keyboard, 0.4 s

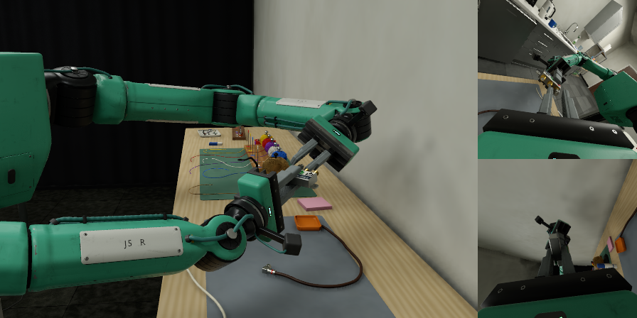R 98 228 730, 63 -26 73, 17 97 20, 16. L 119 214 772, -63 25 -73, -71 -57 42, 19. Camera 441, 0 26 97, 100 0 0

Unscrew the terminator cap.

R> x16 L> a1 f1 s2 k29 e11 l34
